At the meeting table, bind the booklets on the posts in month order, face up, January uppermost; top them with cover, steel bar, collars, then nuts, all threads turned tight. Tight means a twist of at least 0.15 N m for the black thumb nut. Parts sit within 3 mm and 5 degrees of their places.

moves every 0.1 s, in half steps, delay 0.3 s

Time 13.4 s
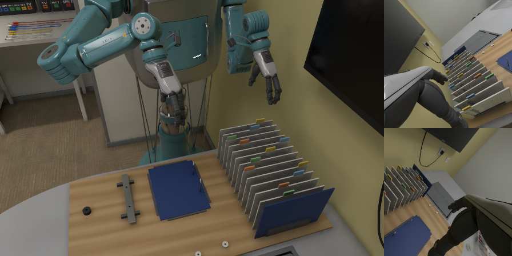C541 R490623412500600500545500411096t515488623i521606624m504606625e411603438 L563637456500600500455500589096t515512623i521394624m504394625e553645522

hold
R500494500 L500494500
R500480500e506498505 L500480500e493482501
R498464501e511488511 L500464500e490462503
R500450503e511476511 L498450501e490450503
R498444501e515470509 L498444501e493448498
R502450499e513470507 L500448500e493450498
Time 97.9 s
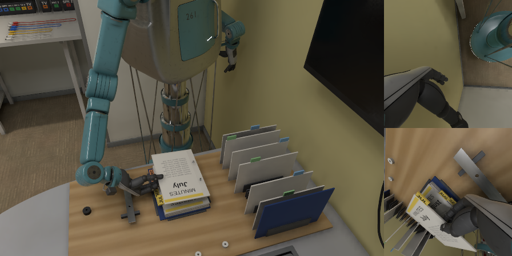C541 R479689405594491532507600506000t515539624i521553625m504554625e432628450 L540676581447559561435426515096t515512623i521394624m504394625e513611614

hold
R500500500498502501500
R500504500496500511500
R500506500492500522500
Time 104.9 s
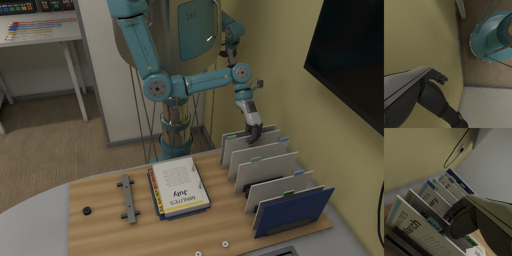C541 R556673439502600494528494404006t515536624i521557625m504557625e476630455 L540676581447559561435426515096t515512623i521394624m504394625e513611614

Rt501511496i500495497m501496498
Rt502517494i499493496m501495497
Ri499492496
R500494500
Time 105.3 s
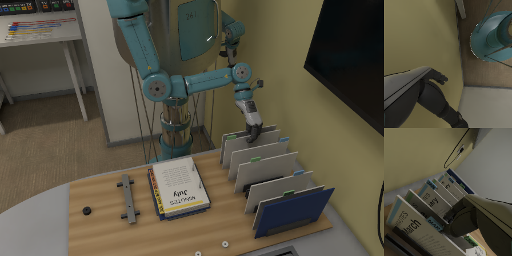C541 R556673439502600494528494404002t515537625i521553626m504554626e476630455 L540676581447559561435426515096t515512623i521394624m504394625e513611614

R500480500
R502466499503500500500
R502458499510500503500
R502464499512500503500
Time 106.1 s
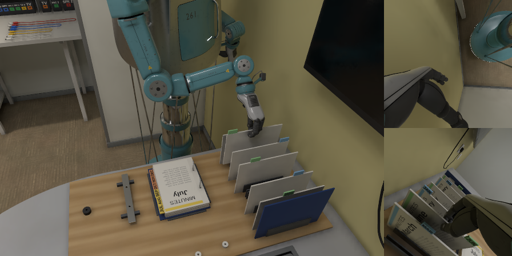C541 R557665439500600500528500404000t515540624i521554624m505554625e477629454 L540676581447559561435426515096t515512623i521394624m504394625e513611614

R491478492506500498500
R481456482515498493500
R462438464525496486500e457502465
R444430450531496481500e436498446
R432432441534500476500e421492437
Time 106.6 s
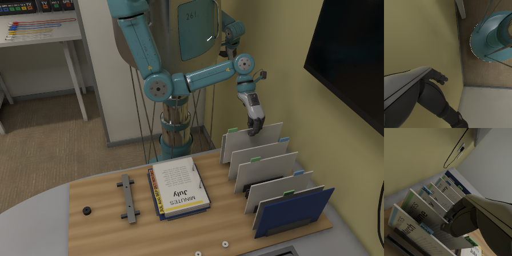C541 R556663438501600502528502404000t515540624i521554624m505554625e477629453 L541676581447559561435426515096t515512623i521394624m504394625e513611614

R428440442534504476500e415492449
R424450445534506476500
R423462446537510476500
R421478447538514478500
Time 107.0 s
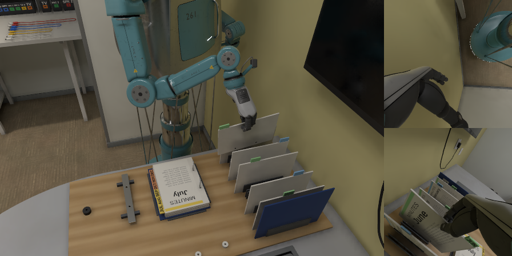C541 R546649430514596523531517407000t515540624i521554625m505554625e465629443 L540676581447559561435426515096t515512623i521394624m504394625e513611614

R422492449540518479500
R421508453542522483500
R420520458546526485500
R420532466549530485500
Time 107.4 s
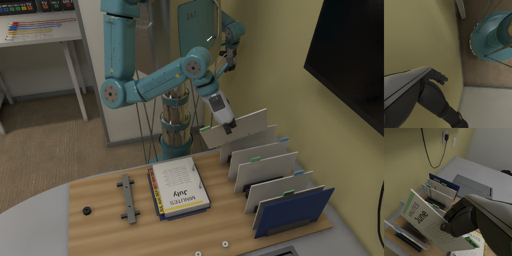C541 R532641420530586542530534411000t515540624i521554625m505554625e447628440 L540676581447559561435426515096t515512623i521394624m504394625e513611615

R422544472549532485500
R424552477549532488500
R428556482549534488500
R430560488550534489500
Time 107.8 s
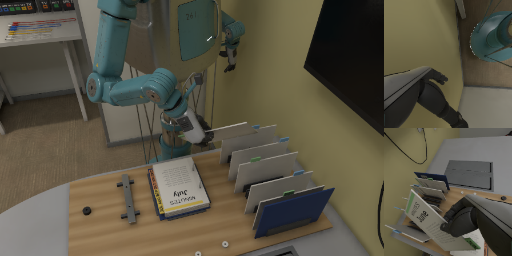C541 R517642412548564560522557421000t515540624i521554625m505554625e435628447 L540676581447559561435426515096t515512623i521394624m504394625e513611614

R432562494548536491500
R434562500548536491500
R437562503547538489500
R441562508545538490500
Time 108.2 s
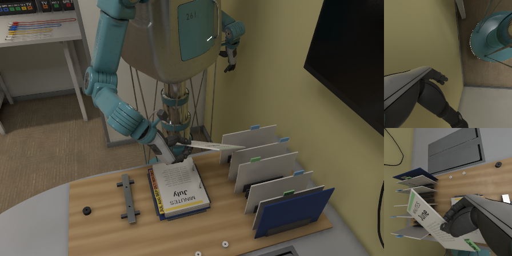C541 R502652407569535564512581442000t515540624i521554625m505554625e430629455 L540676581447559561435426515096t515512623i521394624m504394625e513611614

R444560513543536490500
R453554514537532492500
R463546514529528495500
R474536512520522497500e486496511
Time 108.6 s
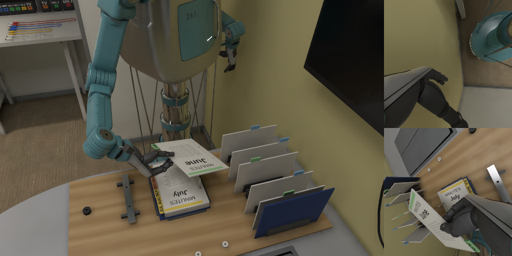C541 R487666407588506548507597475000t516540624i521554625m505554625e429629462 L540676581447559561435426515096t515512623i521394624m504394625e513611614

R482530509514514499500e485494507
R488524504509508498500
R495518504504504499500
R498512501
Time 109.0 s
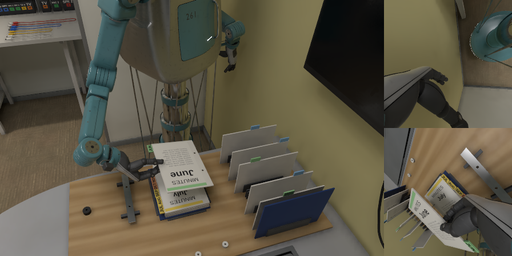C541 R479675409596492528509599495000t516540624i521554625m505554625e428629466 L540676581447559561435426515096t515512623i521394624m504394625e513611614

R500508500
R500504500500500500500t500515494m500496499
hold
hold
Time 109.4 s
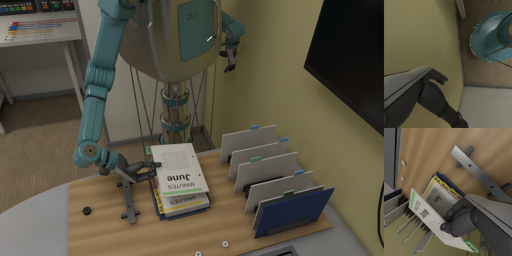C541 R477680409597491524510600499000t516540624i521554624m505554625e427629465 L541676581447559561435426515096t515512623i521394624m504394625e513611614

R500500500
hold
hold
hold
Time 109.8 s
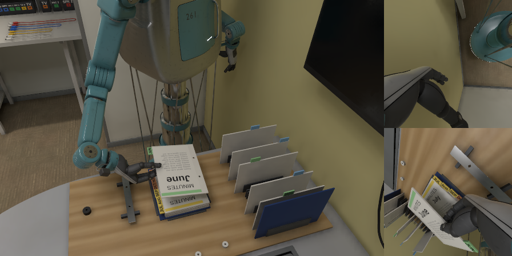C541 R477680409597491524509600499000t515540624i521554624m504554625e427629465 L540676581447559561435426515096t515512623i521394624m504394625e513611614

R502514499497498492500
R503528498495498486500
R503528498494498489500
R502520499
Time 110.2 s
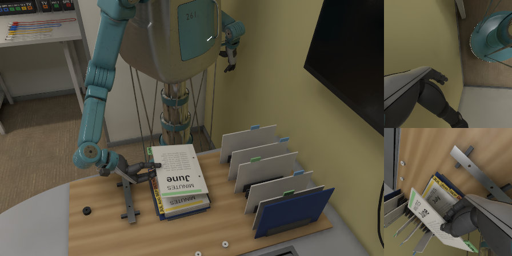C541 R477680409597491524509600499000t515540624i521554624m504554625e428629465 L540676581447559561435426515096t515512623i521394624m504394625e513611614

R500516500500500500500
R500516500
R500512500500496500500
R500508500500494500500
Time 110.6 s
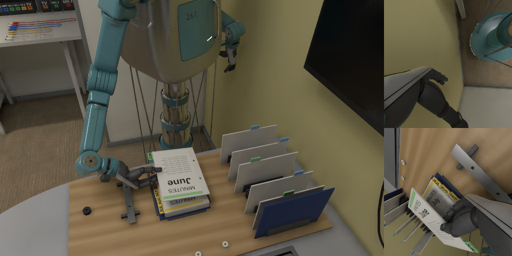C541 R478686409596486526516599496000t515540624i521554624m504554625e430630461 L540676581447559561435426515096t515512623i521394624m504394625e513611614

R500502497500492503500
R500500497499490506500
R500500500499494506500
R500500500498500504500
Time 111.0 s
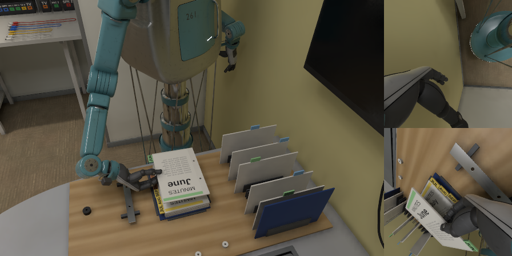C541 R478688409595486528516599497000t515540624i521554624m504554625e431629458 L540676581447559561435426515096t515512623i521394624m504394625e513611614

R500502500498504504500
R501502502498506504500
R500502503
hold
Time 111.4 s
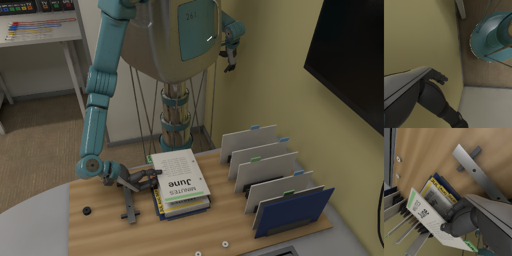C541 R478688409594490531512599496000t515540624i521554624m504554625e431629457 L540676581447559561435426515096t515512623i521394624m504394625e513611614

R499500498500502500500
hold
hold
R501500502497500510500
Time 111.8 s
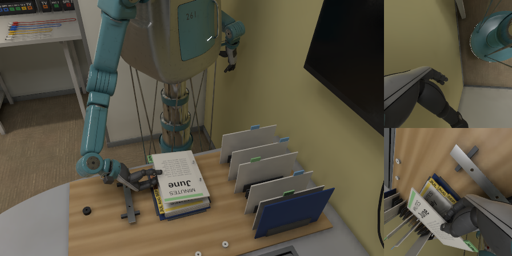C541 R478689409595491529510599495000t515540624i521554624m504554625e430629459 L540676581447559561435426515096t515512623i521394624m504394625e513611614

R501504502495500519500
R501506502492500526500
R501506502492500529500i500492498m500495498
R500506500492500529500
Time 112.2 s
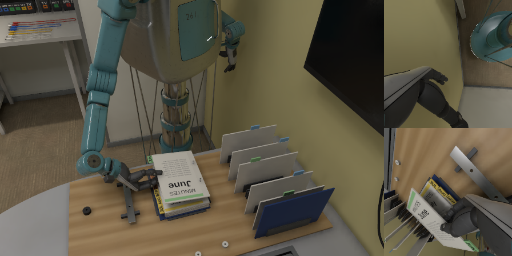C541 R478689409596496528506600494000t515540624i521554624m504554625e430629460 L540676581447559561435426515096t515512623i521394624m504394625e513611614

R501504502492500529500
R503502500490500530500
R504500502492500529500
R503498500494500522500
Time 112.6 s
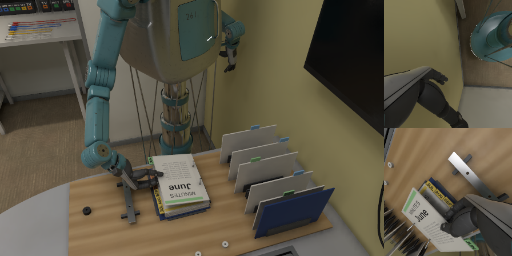C541 R478691409594518528485598488000t515540624i521555625m504554625e428629465 L540676581447559561435426515096t515512623i521394624m504394625e513611614

R503498500495500516500t500511496i499494497m500496498
Rt500504499i500498499m500499499
Rt500499500i500501500m500501500
Rt500498500i500501500m500501500
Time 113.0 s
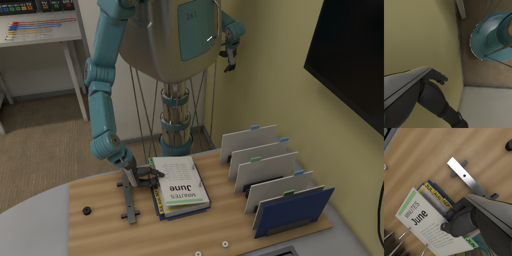C541 R479692409589536526467593483000t515540624i522555626m504554626e426629469 L540676581447559561435426515096t515512623i521394624m504394625e513611614

Rt500498500i500502500m500502500
Rt500498500i500502500m500502500
Rt500496500i500504500m500504500
Rt500497500i500504500
hold
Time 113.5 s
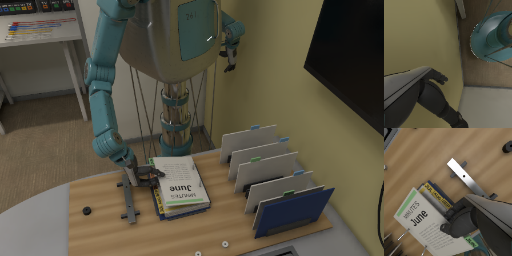C541 R479692409588539526465592482004t515538624i522557626m504556626e426629470 L540676581447559561435426515096t515512623i521394624m504394625e513611614

Ri500501500
Ri500499500
Rm500499499
hold
hold
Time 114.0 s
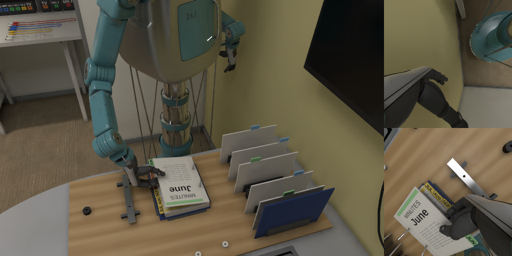C541 R479692409588539526465592482011t515535624i522561626m504560626e426629469 L540676581447559561435426515096t515512623i521394624m504394625e513611614

R493500498496500511500
R486500495494500522500
R477500493493500523500
R473498491493498521500i500497500m500499500
R480490490488496514500t500503500i499496499
R500480490482490509500t501508498i499493498m500497499
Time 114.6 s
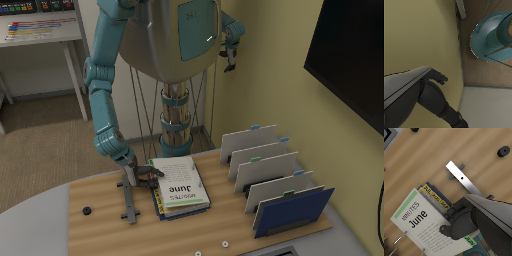C541 R477692409585546525458589480010t515535624i522561626m504560625e425628470 L540676581447559561435426515096t515512623i521394624m504394625e513611614

R542466493473478508500t501514496i499491497m500495498
R584454494467468510500t500498501i500502501m500500501
R602446495463462511500m500502501
R605442495463462511500
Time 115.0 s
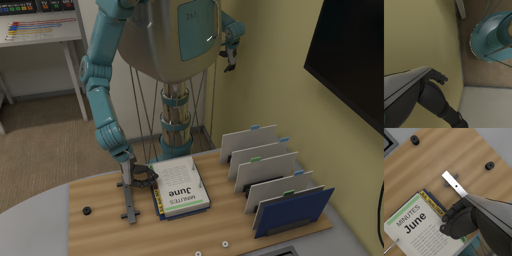C541 R473691407579556523450582473007t515536624i521558625m504559625e423627471 L540676581447559561435426515096t515512623i521394624m504394625e513611614

R602438497466462511500m500501500
R602436497465462514500
R602436497468462517500t500499500
R603436496468462517500
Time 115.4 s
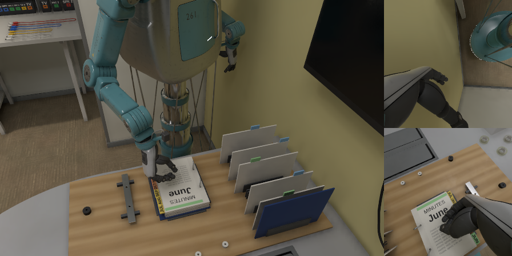C541 R492680406567569526455566440006t515537624i521558626m504558625e427629468 L541676581447559561435426515096t515512623i521394624m504394625e513611614

R604440498469462519500
R607446501470464520500
R609452504473464521500e591492438
R612460507474464522500e597486443
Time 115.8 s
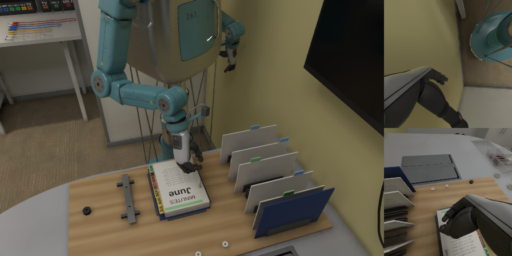C541 R513667405551583524469543415008t515536624i521558626m504559625e438632458 L540676581447559561435426515096t515512623i521394624m504394625e513611614

R613468512473462524500
R615478518473462524500
R613488522474462525500e598464460
R607498524474462525500e591460467
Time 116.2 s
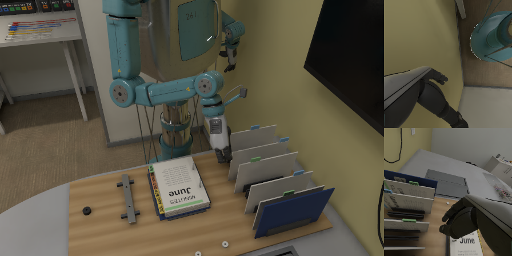C541 R532658405534592517485523404008t515535624i521558626m504559625e457630445 L540676581447559561435426515096t515512623i521394624m504394625e513611614

R590508524477466520500e577466489
R571518526484472515500e560478506
R545530519490482510500e536490510
R521538511495490504500e516498511
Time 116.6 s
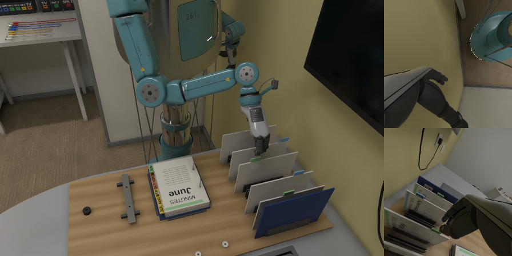C541 R558655409510599503514501401008t515535624i521558626m504559625e478623438 L540676581447559561435426515096t515512623i521394624m504394625e513611615

R508538504e501502507
R501532502
R498518501
hold
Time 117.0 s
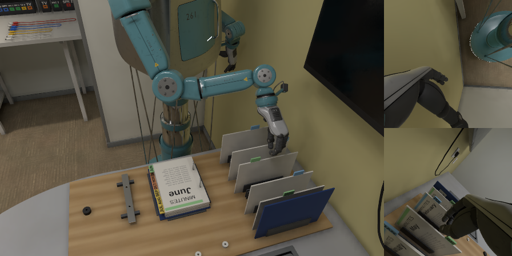C541 R568660413501600495528494404008t515535624i521558626m504559625e487620439 L541676581447559561435426515096t515512623i521394624m504394625e513611615

hold
hold
hold
R500512500
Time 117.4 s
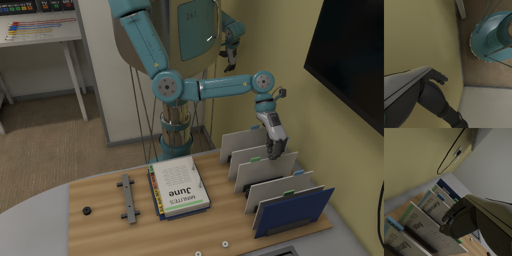C541 R568664413502600495528494404008t515535624i521558626m504559625e486621440 L540676581447559561435426515096t515512623i521394624m504394625e513611614

R500524500
R500530500
R500528500
R500524500
R500520500
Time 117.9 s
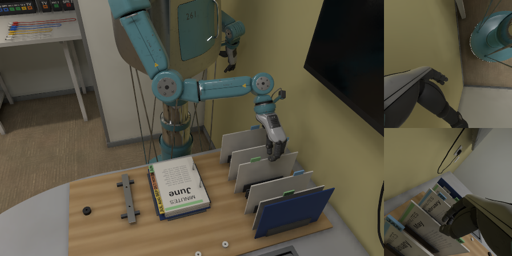C541 R568667413502600495528494404008t515535624i521558626m504559625e486621441 L540676581447559561435426515096t515512623i521394624m504394625e513611614

R500512500
R500504500
hold
R500500500t500503500i500496500m500497500
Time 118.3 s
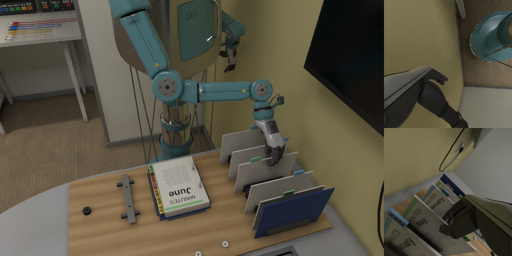C541 R568672413502600495528494404008t515535624i521558626m504559625e486622442 L540676581447559561435426515096t515512623i521394624m504394625e513611614

Rt500505500i500494500m500495500
Rt500505500i500493500m500495500
Rt500505500i500495499m500494500
Rt500506498i500495498m500499499
Rt501512495i499492496m500498497
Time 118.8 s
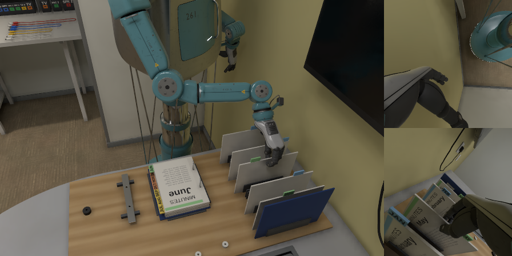C541 R568673413502600495528494404003t515537625i521556626m504556626e486622442 L540676581447559561435426515096t515512623i521394624m504394625e513611614

R500498500t502517493i499490495m501496497
R500488500
R500474500i499489496
R502462499505500504500m500495498
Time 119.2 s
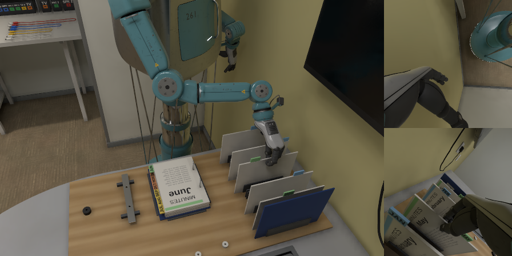C541 R568673413502600495528494404000t515538625i521553626m504554626e486622442 L540676581447559561435426515096t515512623i521394624m504394625e513611614

R500458497511500504500
R502470499510500503500
hold
hold
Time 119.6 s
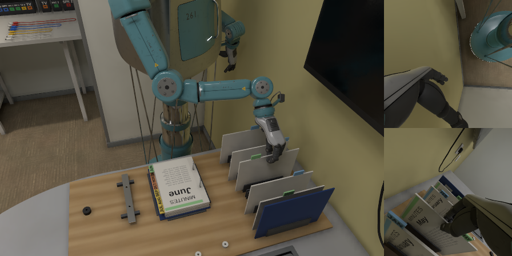C541 R568669413502600495528495404000t515540624i521554626m505554625e487621441 L540676581447559561435426515096t515512623i521394624m504394625e513611614

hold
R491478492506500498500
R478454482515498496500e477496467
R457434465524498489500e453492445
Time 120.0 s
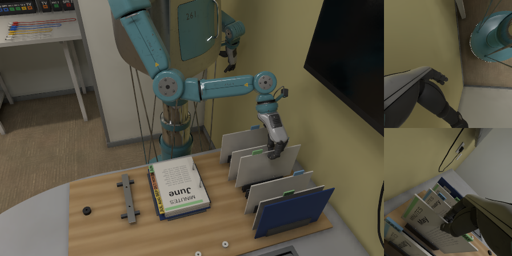C541 R568664413500600500528500404000t515540624i520553626m504554625e487620440 L540676581447559561435426515096t515512623i521394624m504394625e513611614

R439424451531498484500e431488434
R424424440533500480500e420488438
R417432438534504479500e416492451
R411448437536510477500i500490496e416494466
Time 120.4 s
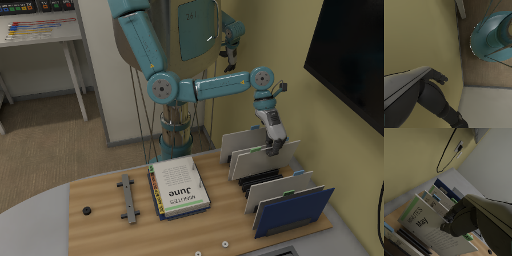C541 R564656409504599510529508405000t515540624i520553626m504554625e482620434 L541676581447559561435426515096t515512623i521394624m504394625e513611614

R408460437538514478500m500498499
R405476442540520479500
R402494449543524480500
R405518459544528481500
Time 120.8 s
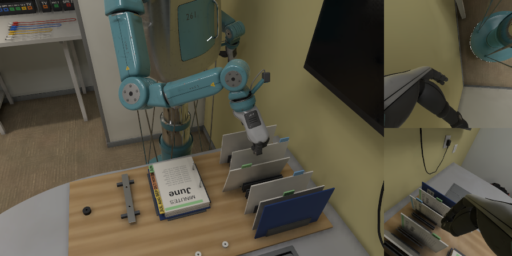C541 R548642398520592533529526408000t515544623i521552625m504551624e465618424 L540676581447559561435426515096t515512623i521394624m504394625e513611614

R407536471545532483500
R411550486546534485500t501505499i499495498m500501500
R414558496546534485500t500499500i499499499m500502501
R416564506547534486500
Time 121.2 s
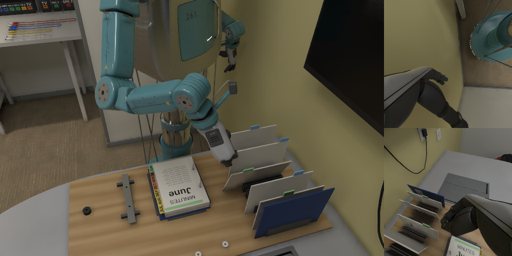C541 R528639388540574553520550416000t515544623i522551625m504551624e449619424 L540676581447559561435426515096t515512623i521394624m504394625e513611615

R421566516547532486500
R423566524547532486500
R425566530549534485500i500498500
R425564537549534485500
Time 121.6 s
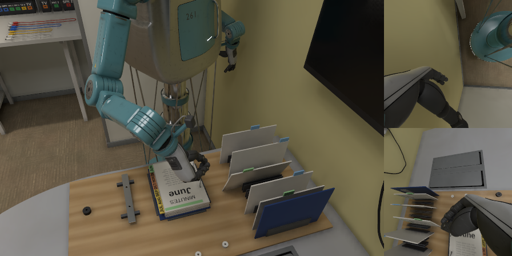C541 R511650386562548562509574433000t515542623i521552625m504552625e438623433 L540676581447559561435426515096t515512623i521394624m504394625e513611614

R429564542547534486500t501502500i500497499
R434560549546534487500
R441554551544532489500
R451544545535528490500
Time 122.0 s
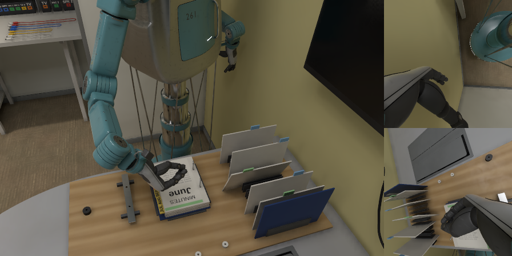C541 R497661391579522558505591458000t515541623i521552625m504553625e432626445 L540676581447559561435426515096t515512623i521394624m504394625e513611614

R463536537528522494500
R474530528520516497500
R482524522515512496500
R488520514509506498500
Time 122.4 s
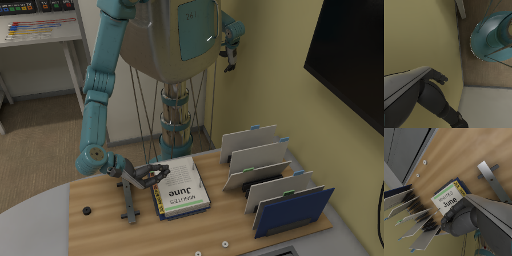C541 R483673401593496538508599490000t515541624i521552625m504553625e429628456 L540676581447559561435426515096t515512623i521394624m504394625e513611614

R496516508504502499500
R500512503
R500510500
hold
